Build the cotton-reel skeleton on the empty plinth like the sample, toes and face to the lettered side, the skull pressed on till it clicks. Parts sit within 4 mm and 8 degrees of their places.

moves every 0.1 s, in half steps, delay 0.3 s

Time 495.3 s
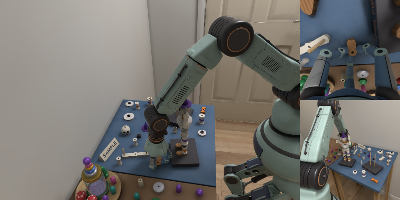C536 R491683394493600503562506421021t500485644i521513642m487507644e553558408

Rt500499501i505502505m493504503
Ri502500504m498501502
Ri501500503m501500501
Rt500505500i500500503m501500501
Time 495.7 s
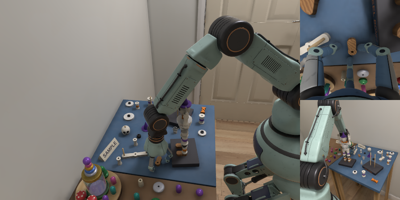C536 R490683394494600502562506421046t500465646i526516643m476514645e553558408

Ri500500503
hold
R500506502i499499502
R498492502t500504499i499500501m504500499
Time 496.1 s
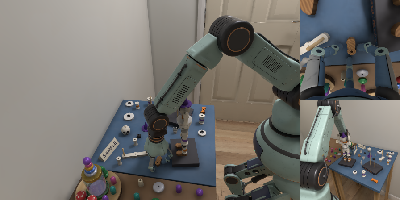C536 R491683394494600502562505421040t500472647i525514645m475512646e553558408

R498472500t500500499i500500501m501501500
R500450500t500499500
R502452500
R500470500
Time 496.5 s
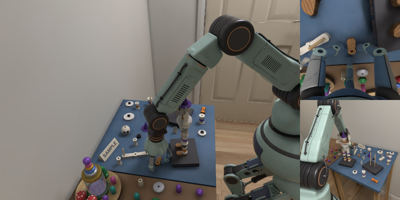C536 R491680394494600502562506421037t500475646i524514646m477513646e555557408

R500486500
hold
hold
hold
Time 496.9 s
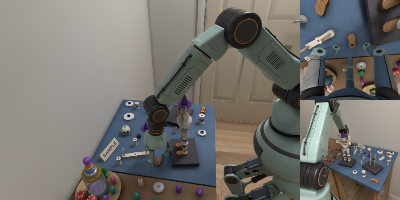C536 R491673394494600503562506421039t500472647i524514646m477513646e558553409

hold
R502516500500496500500
R504532500500492500500
R506546500500488500500
R506550500500488500500
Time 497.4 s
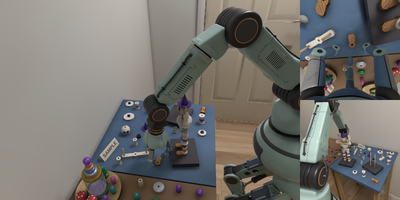C536 R491674394494600502563506422039t500472647i524514646m477513646e558553409

R504538500
R502524500
R500516500
R498516500t500505500i499499502m503499501
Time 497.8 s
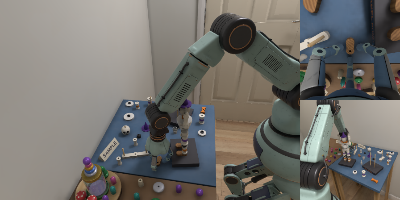C536 R492682394494600502568506427038t500472647i523514645m477513646e554557408

Ri499500502
Rt500505500
Rt500505500m504499501
Rt500505500m505498500
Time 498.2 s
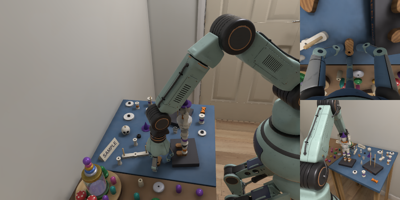C536 R492683394494600502568505427035t500476647i523513645m477512646e554557408

Rt500505500
Rt500505500i502502501m505498500
Rt500505500m505498500
Rt500505500
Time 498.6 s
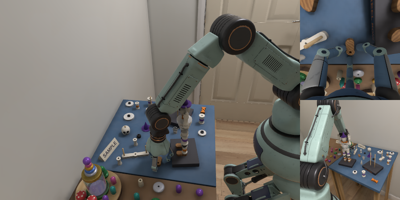C536 R492682394494600501568505427030t500482647i523512645m479511647e554557408

Rt500505500i503502502m499501501
Rt500505500i503502502
Rt500506500i503502502
Rt500506500
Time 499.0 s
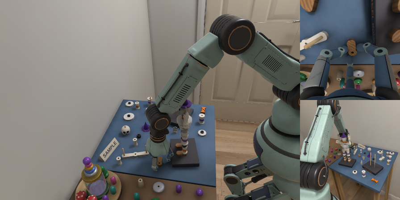C536 R492683394494600502568505427024t500487647i524514645m483510646e554557408

Rt500506500
Rt500503498i502499501m501498499
Rt500506497i497496500m507495498
Rt500506497
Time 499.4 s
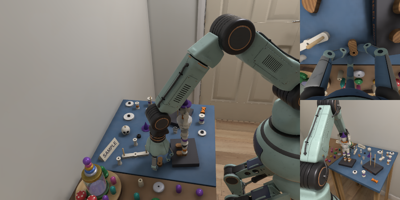C536 R492682394493600502568506427024t500491648i524516645m482511647e554557408

hold
hold
hold
Rt500502499i498499500
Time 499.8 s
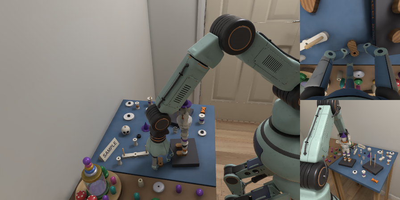C536 R492683394494600502568506427016t500493646i523514644m488507645e554557408

Rt500499500i499500500m499500500
Rt500498500i502501500m497501500
Rt500495500i504502500m495503500
Rt500482501i511506502m490506501
Rt500475501i514508503m490507502
Rt500474502i517510505m488508503
Rt500480501i519511505m489507503
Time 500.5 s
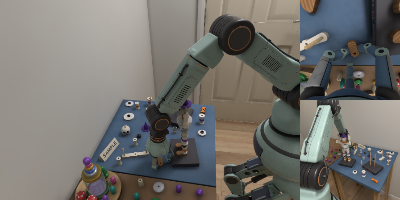C536 R492683394494600502568506427018t500492644i524515643m486507644e554558408

Rt500494500i507504505m492505503
Rt500502500i498498504m496502502
Rt500508501i496497504m498501502
Rt500501500i501500502m502500500
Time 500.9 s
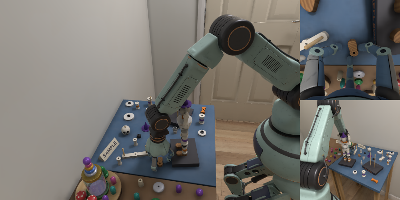C536 R492683394494600502568506427046t500464646i528517643m478512645e554558408

Rt500503499i498499501m506498499
Rt500503499i497498501
R498512500i497498501m505499499
R498500500
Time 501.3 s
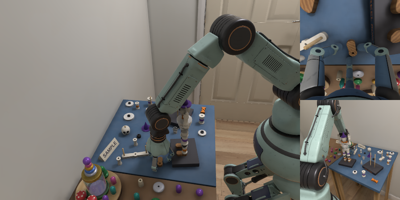C536 R493683394494600502568505427042t500469646i526515644m477512646e554557408

R496482500
R496460500t500501500i498499500
R500448500t500502500i498499500
R502460500t500499501i502501502m494503502
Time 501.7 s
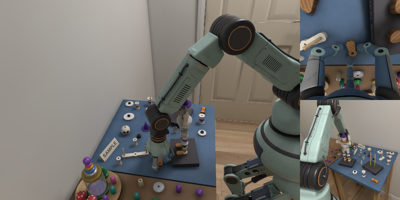C536 R492682394494600502568505427034t500472646i524513645m482510644e555556408

R500478500t500500501i500500501m497501501
R498490500i501501501m495503502
hold
hold
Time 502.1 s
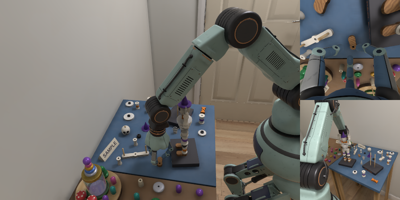C536 R492673394493600502568506427035t500473646i523513646m480512645e559552409

hold
hold
R502506500500496500500
R504514498500490500500
R506522498500484500500
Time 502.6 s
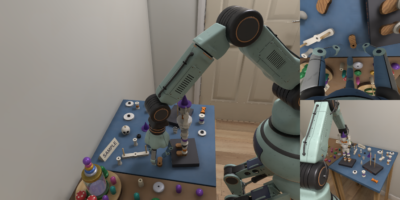C536 R492673394493600502568506427038t500473647i523513646m477514647e559552409

R506528498500482500500
R508528500500482500500
R506526500500482500500
R504526500500486500500
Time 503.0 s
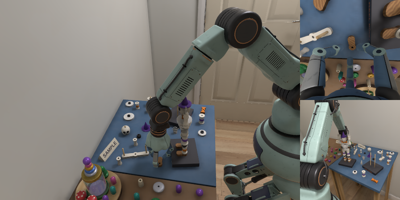C536 R493677394493600501575506434038t500473647i523513646m477514647e557554409

R502524500
R502520500500498500500
R502516500
R500518500i501501502
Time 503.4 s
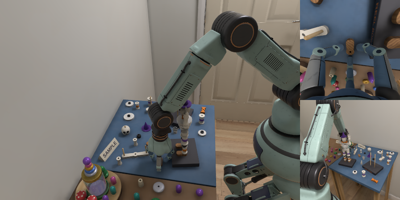C536 R494682393493600501581506442038t500473647i523513646m477514647e555556409

R500516500t500505500i499500502m504499501
Rm503499501
Rt500505500i499500502
Rt500505500i498500501m505498500
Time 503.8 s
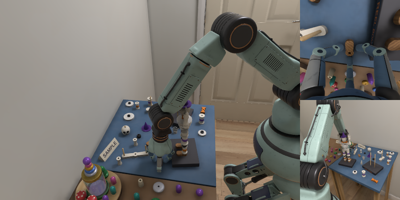C536 R494683393494600500581505442036t500474647i522512645m477513646e555556408

Rt500505500
Rt500505500
Rt500505500i502502501m504499500
Rt500505500i502502502m504499501
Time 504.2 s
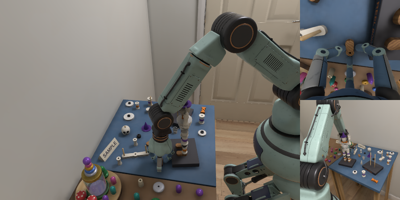C536 R495682393494600500581505442029t500481647i522512645m479511646e555556409

R498516500500500502500t500505500
Rt500505500i503502502m503498501
Rt500499500m504498501
Rt500499500
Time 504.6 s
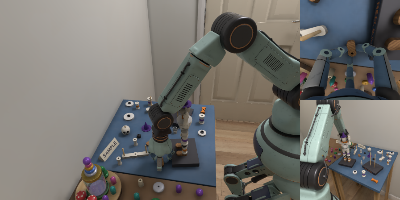C536 R494683393494600500582505442023t500486647i522512645m483510646e555556409

Rm504497500
Ri502503502m504497500
Rm504497500
Rm504498501
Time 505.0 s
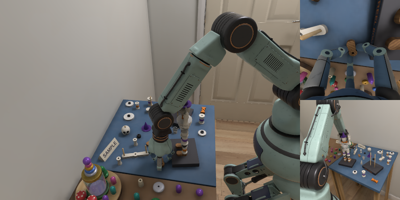C536 R494682393493600500582505442022t500486647i523512645m485509647e555556409

Rm504498501
Rm504498501
Rm504498501
Rt500502500i502502502m501500500
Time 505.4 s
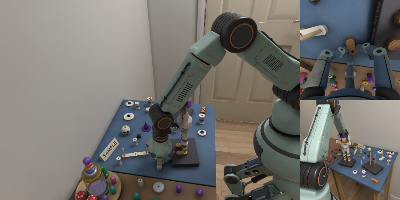C536 R494682393493600500582506442018t500486647i523512645m490506646e555556409

Rt500505498i497499500m504498498
Rm504498497
Rt500505498i496499500
hold
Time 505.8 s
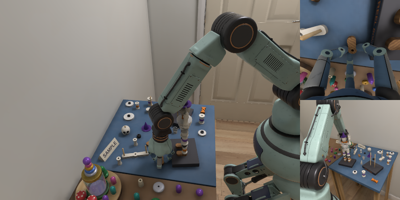C536 R494683393493600500582506442016t500487647i523513645m492504646e555556409

hold
Rt500502499i499499500m502499499
Rt500499500i500499500m500499500
Rt500497500i502501500m498501500
Rt500495500i504502500m496502500
Rt500484501i511506502m484509501
Rt500482501i514509503m481511501
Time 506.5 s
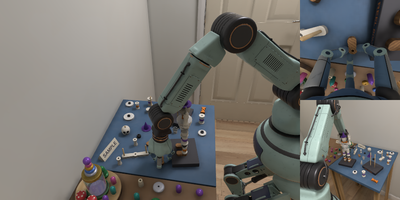C536 R494683393493600501582506442015t500488646i522513644m492504645e555556408

Rt500482501i517510504m480512502
Rt500487501i519512504m484510502
Rt500496501i507504505m492506502
Rt500503500i503502504m499501502
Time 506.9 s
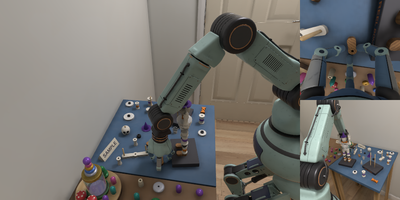C536 R494683393493600501582506443037t500472646i524513643m479511644e555556408

Ri502501504
Rt500505500i501501503
Rt500501500i503502502m500502501
Rt500504499i498500501m505499499
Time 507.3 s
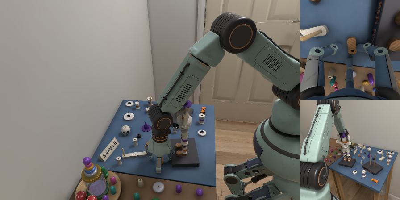C536 R494683393493600500582505442041t500470646i523513644m474513645e555556409

R500512500t500504499m506499499
R500500500
R500482500i498500501m504499500
R500460500t500498501i502502502m498501502
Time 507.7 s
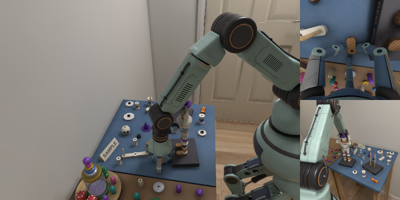C536 R494683393494600500582505442035t500474646i521512644m476512645e555556409

R500450500
R500460500
R500476500
R500490500
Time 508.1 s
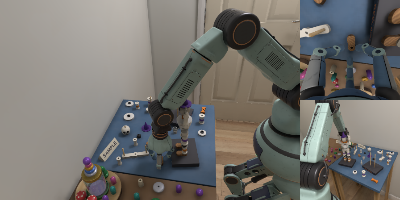C536 R494676393493600500581506442035t500474646i522513646m478513646e559552409

hold
hold
hold
hold
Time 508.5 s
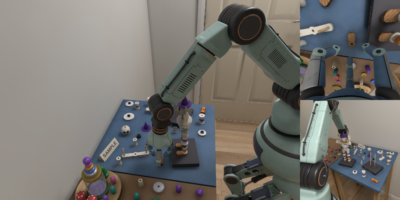C536 R494673393493600500581506442037t500473647i523513646m477513647e560551410

R500498502500498496500
R502496504500494490500
R502494506499492486500
R500492506499490484500
R500494504499492486500
R502496502500496490500
